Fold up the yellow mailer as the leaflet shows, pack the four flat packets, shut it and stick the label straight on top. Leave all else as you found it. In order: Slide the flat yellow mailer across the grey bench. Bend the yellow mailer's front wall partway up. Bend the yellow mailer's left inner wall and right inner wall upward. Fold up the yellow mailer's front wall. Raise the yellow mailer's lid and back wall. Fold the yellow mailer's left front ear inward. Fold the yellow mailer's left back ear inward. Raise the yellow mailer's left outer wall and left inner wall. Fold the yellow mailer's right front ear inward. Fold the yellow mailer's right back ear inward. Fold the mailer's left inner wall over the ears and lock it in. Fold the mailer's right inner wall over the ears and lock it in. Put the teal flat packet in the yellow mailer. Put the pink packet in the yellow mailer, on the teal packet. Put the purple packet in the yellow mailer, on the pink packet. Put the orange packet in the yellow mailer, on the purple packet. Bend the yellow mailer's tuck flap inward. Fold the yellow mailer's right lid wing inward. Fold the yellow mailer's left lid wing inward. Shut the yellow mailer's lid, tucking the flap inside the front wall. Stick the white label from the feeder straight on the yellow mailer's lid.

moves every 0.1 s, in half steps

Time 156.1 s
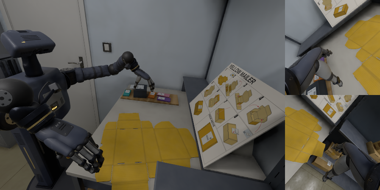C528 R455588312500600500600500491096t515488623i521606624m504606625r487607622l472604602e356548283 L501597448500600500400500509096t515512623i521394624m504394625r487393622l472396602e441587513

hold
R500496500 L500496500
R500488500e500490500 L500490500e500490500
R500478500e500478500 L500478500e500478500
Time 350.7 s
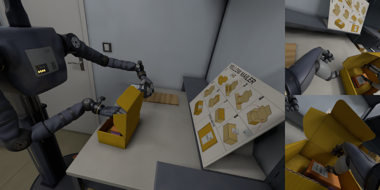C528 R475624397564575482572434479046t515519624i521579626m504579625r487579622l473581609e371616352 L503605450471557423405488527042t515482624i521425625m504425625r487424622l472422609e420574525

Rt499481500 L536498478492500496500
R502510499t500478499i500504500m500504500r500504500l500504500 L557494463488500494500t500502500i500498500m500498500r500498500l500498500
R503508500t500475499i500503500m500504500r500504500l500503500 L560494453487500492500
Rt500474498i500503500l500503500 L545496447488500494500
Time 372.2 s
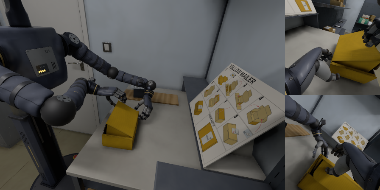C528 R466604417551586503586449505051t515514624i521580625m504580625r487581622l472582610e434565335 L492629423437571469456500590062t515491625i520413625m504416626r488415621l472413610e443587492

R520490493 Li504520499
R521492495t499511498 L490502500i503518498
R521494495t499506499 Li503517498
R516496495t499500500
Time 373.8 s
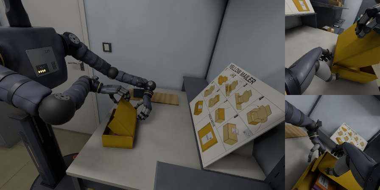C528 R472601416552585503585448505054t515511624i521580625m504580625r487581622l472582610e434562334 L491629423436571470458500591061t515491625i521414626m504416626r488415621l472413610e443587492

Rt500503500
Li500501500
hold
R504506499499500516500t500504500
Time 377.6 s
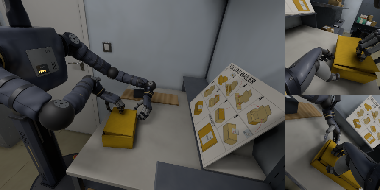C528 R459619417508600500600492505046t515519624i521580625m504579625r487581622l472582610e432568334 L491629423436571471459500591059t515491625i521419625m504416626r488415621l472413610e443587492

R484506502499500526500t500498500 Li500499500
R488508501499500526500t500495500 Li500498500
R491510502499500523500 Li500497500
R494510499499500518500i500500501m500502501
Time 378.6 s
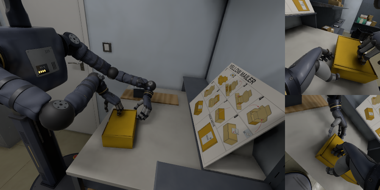C528 R456621417487599500599513505052t515514624i521581625m504580625r487581622l472582610e432569335 L491629423436571471459500591060t515491625i521416625m504416626r488415621l472413610e443587492

R498490501500498500500 L501488519502492496500
R497464500499496498500 L506466552506478488500
R499440498499494496500 L511446579510464483500
R498434497499494496500i499501500e513462491 L512434588513456481500
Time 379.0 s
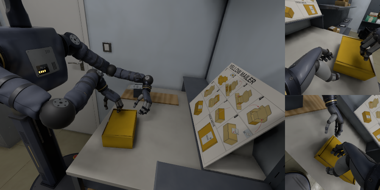C528 R456616417488599499599512506051t515514624i522579626m504580625r487581622l472582610e433566334 L493624430444575466449500586060t515491625i521416625m504416626r488415621l472413610e436585505

R497434475500490497500t500501500i499499500m500499500r500499500l500499500 L514430577513452478500t500498500i500501500m500501499r500501501l500501500
R499436438502482499500 L519430556510448473500t500493500i500504500m500502499e440436594
R503442406500478500500t501503500r500497500l500497500 L525432534506446468500t500499500i500501500m500501500r500504500l500504500
R502448387500476500500t501511499i500494499m500497499r500497500 L529436519503446463500t501490499i500506500m500504500
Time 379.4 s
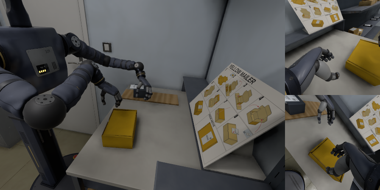C528 R455600405491600498598510519049t515515624i521579626m504579625r487580622l473581610e432557320 L499608446479588457418508557054t515487625i521418625m504417625r488417622l472415610e423571525

R501454380500474500500t500503500i500498500m500499500r500495500l500496500 L529440513500448460500t500498500i500503500m500503500l500501500
R502458377500474500500i500499500m500499500r500498500l500500499e422458374 L527444513500454460500t500499500i500501500m500501500r500504500l500503499e465490520
R502460374500476500500t500502500i500498500m500499500r500497500l500498500e408458381 L525446511503458460500t500493499i500505499m500503499r500503500e463552490
R502462372500476500500t501514498i500492499m500496499r500496500l500496500e393462392 L526448515506458461500t500497500i500504500m500505500r500505500l500503500e460606455
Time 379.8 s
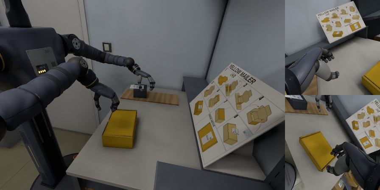C528 R456590378492600496592509537043t515520624i521576625m504578625r487576622l473578609e415549293 L506596449521588458410534526047t515483624i521422625m504420625r488422621l473420609e415570530

R505462355500472500500t500503500i500496500m500495500 L525448531508458460500i500504500l500503500e459610444
R504458336500468500500t500500501i500497501r500496500l500496500 L522448546511460457500t500499500i500501500m500500501r500504500l500505500e458588449
R504458343500468500500i500499501m500496501l500497500 L494456566515472459500t501488498i500506499m500501500r500503500
R502464367500472500500t500501500i500499500m500500501 L460466584516486464500t500496500i500504500m500505500r500504500l500504500
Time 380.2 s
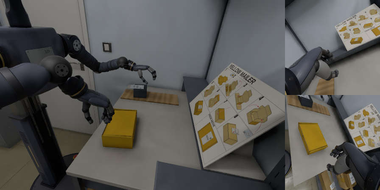C528 R457582345493600495582508557033t515524624i521570626m504573625r487571622l473573609e388541274 L510583458557578474421560507037t515477624i521427625m504424625r488426621l473424609e404587522

R502476414500482500500t500509498i500495498m500498499 L430476594513496471500l500503500e362508512
R500486460498492501500t499500500i500499500m500497500 L407482600510502473500t499503501i500499501m499500500e335506495
R501496484498496501500t500498501 L403488598508504477500t500493499i500503500m500501500r500502500l500502500e332476497
R500498493i500502501 L411490588507504480500t500499500i500501500m500501500
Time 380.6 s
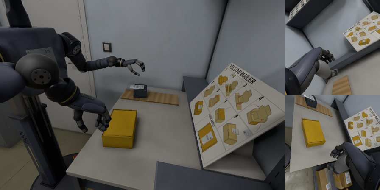C528 R457578333494600495577508564028t515526624i521568625m504570625r487570622l473572609e380540272 L493578478572566479436575513031t515475624i521429625m504427625r488429621l473427609e372585523

Rt500498500i500501500 L436494562505502486500t501492498i500505499m500504499
L471500529t500504501i500500501m500502500
R503502500 Li500499500
L504504505
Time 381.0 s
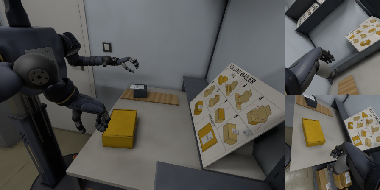C528 R457578333494600495577508564030t515525624i521569625m504569626r487570622l473572609e380540272 L484576486576561480441579516026t516472624i521432626m504430625r488430621l473428609e359576525

hold
hold
hold
hold
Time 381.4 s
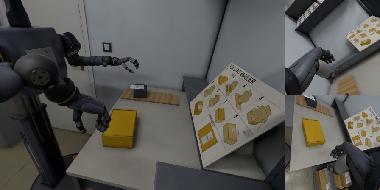C528 R457578333494600495577508564030t515524624i521569625m504569626r487570622l473572609e380540272 L484576486576562480440579516030t515476625i521430625m504430625r488430621l473428609e359576525

L501502502
hold
hold
hold
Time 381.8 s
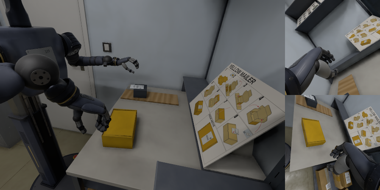C528 R457578333493600495577509564030t515524624i521569625m504569626r487570622l473572609e380540272 L484577487576562480440579515030t515476625i521430625m504430625r488430621l473428609e359576525

B499500505
B496500519
R501500502 L500500503 B491500538
L496500505 B487499552
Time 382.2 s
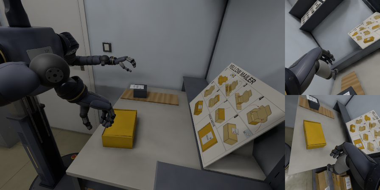C528 R460579340494600494572508569030t515524624i521569625m504569626r487570622l473572609e385540274 L477577496577562486439578511030t515476625i521430625m504430625r488430621l473428609e351576526

B486499558
L495498504 B487499553
R500500500 B491500539
L504500495 B495500520
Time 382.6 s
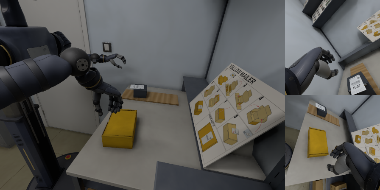C528 R463578356495600493562509578030t515524624i521569625m504569626r487570622l473572609e400540281 L459576513579562495439579503030t515476625i521430625m504430625r488430621l473428609e328575524

R504502495
L505502496
L502500499
hold
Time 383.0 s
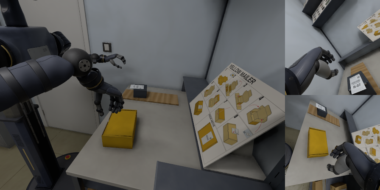C528 R464578357495600493561509578030t515524624i521569625m504569626r487570622l473572609e401540281 L458577513579562496438579503030t515476625i521430625m504430625r488430621l473428609e327576524

hold
hold
hold
R500502500 L500502500
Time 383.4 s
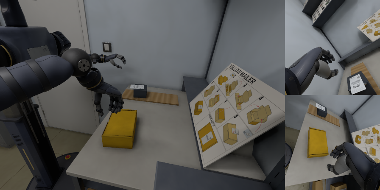C528 R464578357495600493562509578030t515524624i521569625m504569626r487570622l473572609e401540281 L458577513579562496438579503030t515476625i521430625m504430625r488430621l473428609e327576524

R500512500e500512500 L500512500e500512500
R500526500e500528500 L500528500e500528500
R500540500e500540500 L500540500e500540500
R500550500e500544500 L500550500e499546498
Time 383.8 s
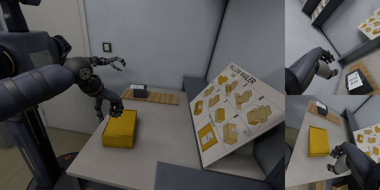C528 R464585357495600493562509578030t515524624i521569625m504569626r487570622l473572609e401545281 L458584513579562496438579503030t515476625i521430625m504430625r488430621l473428609e327581524

R500552500e500546500 L500552500e498548497
R500548500e500546500 L500548500e500544497
R500542500e500542500 L500540500e500540500
R500538500e500540500 L500538500e500540500
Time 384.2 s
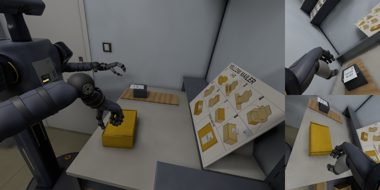C528 R464595357495600493562508578030t515524624i521569625m504569626r487570622l473572609e401555281 L458594513579562496438579503030t515476625i521430625m504430625r488430621l473428609e327591524

R500536500e500538500 L500538500e501538502
R500538500e500538500 L500540500e500538500
R500536500e500538500 L500536500e500538500
R500528500e500534500 L500526500e501534504
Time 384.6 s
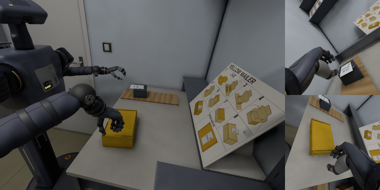C528 R464603357495600493562509578030t515524624i521569625m504569626r487570622l473572609e401563281 L458602513579562496438579503030t515476625i521430625m504430625r488430621l473428609e327599524

Re500520500 Le501520504
hold
hold
hold
hold
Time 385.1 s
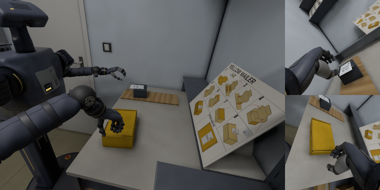C528 R464604357495600493562508578030t515524624i521569625m504569626r487570622l473572609e401566281 L458602513579562496438579503030t515476625i521430625m504430625r488430621l473428609e327602524

L506526501500500490500
L510552500499500481500
L513570501499500476500
L517572500500500473500
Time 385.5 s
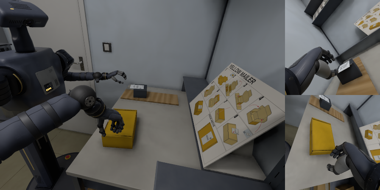C528 R464604357495600493562509578030t515524624i521569625m504569626r487570622l473572609e401566281 L461611513585552496448585502030t515476625i521430625m504430625r488430621l473428609e328610518

L520562497498500477500
L526544495498500484500
L538524497500500490500
L549512499501500494500
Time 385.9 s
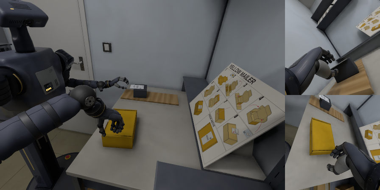C528 R464604357495600493562508578030t515524624i521569625m504569626r487570622l473572609e401566281 L467621512592540496460592502030t515476625i521430625m504430625r488430621l473428609e335619513

L549506499
L543502498499500498500
L524500499
L507500500
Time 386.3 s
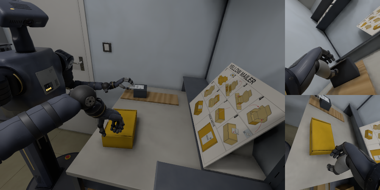C528 R464604357495600493562509578030t515524624i521569625m504569626r487570622l473572609e401566281 L476622512592538496462593502030t515476625i521430625m504430625r488430621l473428609e344623514

hold
Lt500495500i500503500m500504500r500504500l500504500
Lt500494500i500504500m500505500l500505500
Lt500494500i500504500m500505500r500505500l500505500
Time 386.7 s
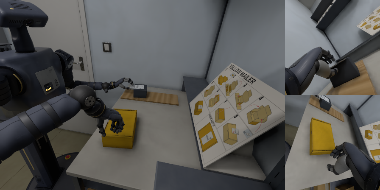C528 R464604357495600493562509578030t515524624i521569625m504569626r487570622l473572609e401566281 L476622512592538496462593502024t515472625i521433625m504434625r488433621l473431609e344623514

Lt500495500i500504500m500505500r500505500l500505500
Lt500495500i500504500m500505500r500505500l500505500
Lt500495500i500504500m500505500r500505500l500505500
Lt500495500i500504500m500505500r500505500l500505500
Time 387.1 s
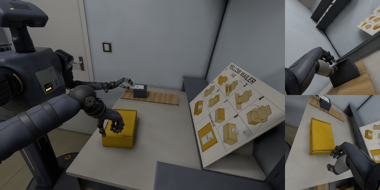C528 R464604357495600493562509578030t515524624i521569625m504569626r487570622l473572609e401566281 L476622512592538496462592502014t515467625i521437625m504439625r488439621l473437609e344623514

Lt500495500i500504500m500505500r500505500l500505500
Lt499495500i500504500m500505500r500505500l500505500
Lt499495500i500504500m500505500r500505500l500505500
Lt500495500i500504500m500505500r500505500l500505500
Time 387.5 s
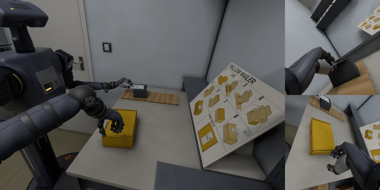C528 R464604357495600493562509578030t515524624i521569625m504569626r487570622l473572609e401566281 L476622512592538496462592502002t515461625i521442625m504445626r488446622l473444609e344623514

Lt500498499i500505500m500500499
Li500505500m500500499r500501500
R500500500 Lt500497499m500502499l500501500
Lt501492498i500501499m500504499r500501499l500503500
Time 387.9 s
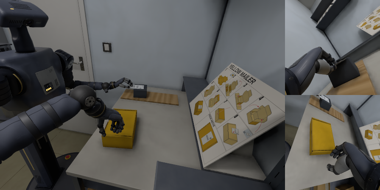C528 R464604357495600493562509578030t515524624i521569625m504569626r487570622l473572609e401566281 L476622512592538496462593502000t515461625i521446626m504445625r488448622l473447609e344623514

Lt501487496i499502498m500504499
Lt501485495i499504498m500505498r500502499
Li499506498
Lt501488496
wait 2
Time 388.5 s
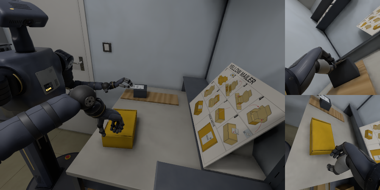C528 R464604356495600493562508578030t515524624i521569625m504569626r487570622l473572609e401566281 L476622512592538496462593502000t515458625i521446625m504446626r487447622l473450609e344623514

L498492501500500500500
L497482500500500497500
L496474501499500496500
L493466500498500491500
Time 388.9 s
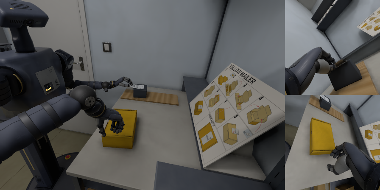C528 R464604356495600493562509578030t515524624i521569625m504569626r487570622l473572609e401566281 L476619512593537496463593502000t515458624i520446625m504446626r487449621l473450609e343623514

L488454501499500486500
L487446499499500478500
L487444499498500477500
L490452500499500478500
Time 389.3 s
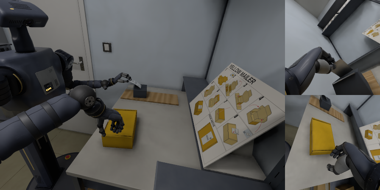C528 R464604357495600493562509578030t515524624i521569625m504569626r487570622l473572609e401566281 L473609512597525496475597501000t515457624i520446625m504447626r487449621l473450609e342623512

L493472500499500486500
Lt501490496i500506497m501505497
hold
hold
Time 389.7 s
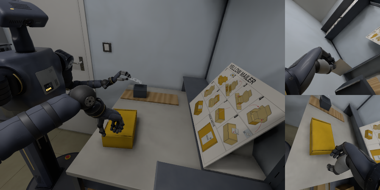C528 R464604357495600493562509578030t515524624i521569625m504569626r487570622l473572609e401566281 L472603512598517496483599501000t515457624i521446625m504447625r487449621l473450609e343624511

hold
hold
Le499492513
Le499480528
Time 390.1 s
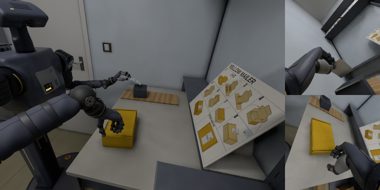C528 R464604356495600493562509578030t515524624i521569625m504569626r487570622l473572609e401566281 L472603512598517496483599501000t515457624i521446625m504447625r487449621l473450609e343624512

L502500499e499474536
Lt501491497e500470537
L500500500e501466539
Le502462540
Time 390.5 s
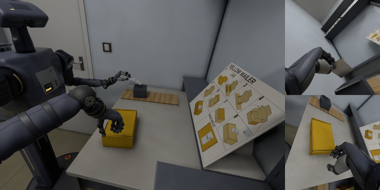C528 R464604357495600493562508578030t515524624i521569625m504569626r487570622l473572609e401566281 L472603512598517495483599501000t515457624i521446625m504447625r487449621l473450609e343617520

Le506458542
Le509454546
Le513448548
Le518442549
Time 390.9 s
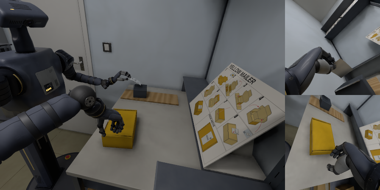C528 R464604357495600493562509578030t515524624i521569625m504569626r487570622l473572609e401566281 L472603512598517495483599501000t515457624i521446625m504447625r487449621l473450609e345607530

Le526438548
Le530436548
Le538432544
Le541432539
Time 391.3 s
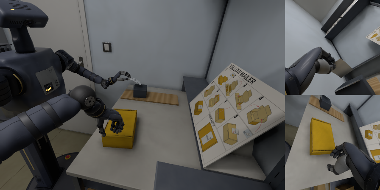C528 R464604357495600493562509578030t515524624i521569625m504569626r487570622l473572609e401566281 L472603512598517495483599501000t515457624i521446625m504447625r487449621l473450609e351593541

L506498468
L515496422500500497500
L524492383500500493500
L528490355500500490500
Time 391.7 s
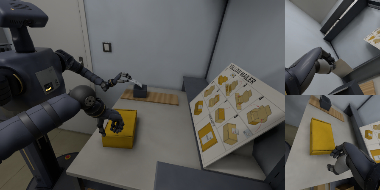C528 R464604357495600493562509578030t515524624i521569625m504569626r487570622l473572609e401566281 L474603501599515496485599501000t515457624i521446625m504447625r487449621l473450609e358600539

L526490339498502491500
L521490333500504493500t500492497m500506497e554620398
L510492334501504494500e549602392
L494496340e536586384
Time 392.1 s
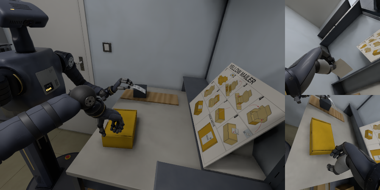C528 R464604357495600493562509578030t515524624i521569625m504569626r487570622l473572609e401566281 L480601463599509496491600500000t515458624i521446625m504447625r487449621l473450609e368626517

L476502339e517572378
L457506333e504560373
L444508333e495546375
L439510339e499532387
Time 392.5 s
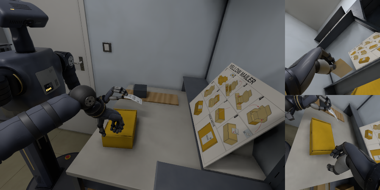C528 R464604357495600493562509578030t515524624i521569625m504569626r487570622l473572609e401566281 L473602432599509495491600500000t515458624i521446625m504447625r487449621l473450609e370640489

L442514357e502520404
L451516380e498512417
L466518410
L481522440
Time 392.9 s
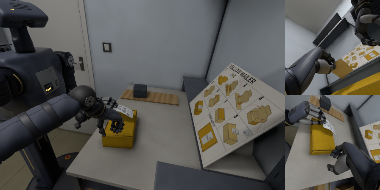C528 R464604356495600493562509578030t515524624i521569625m504569626r487570622l473572609e401566281 L461605401599509495491600500000t515458624i521446625m504447625r487449621l473450609e370643471

L492526462
L495526474
L498518487
hold
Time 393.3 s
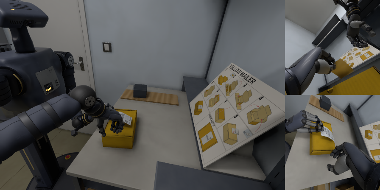C528 R464604357495600493562509578030t515524624i521569625m504569626r487570622l473572609e401566281 L460610395599509495491600500000t515458624i521446625m504447625r487449621l473450609e370643467

hold
L502510499
L503520498
L503520498500498503500
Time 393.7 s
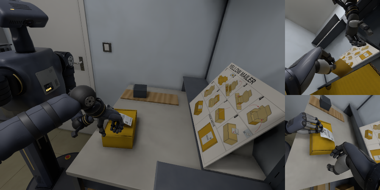C528 R464604357495600493562508578030t515524624i521569625m504569626r487570622l473572609e401566281 L460612394599509494491600500000t515458624i521446625m504447625r487449621l473450609e371643467

L500518500502498509500
L497512500501500519500
L496506501502500526500e462498486
L496504501500500527500
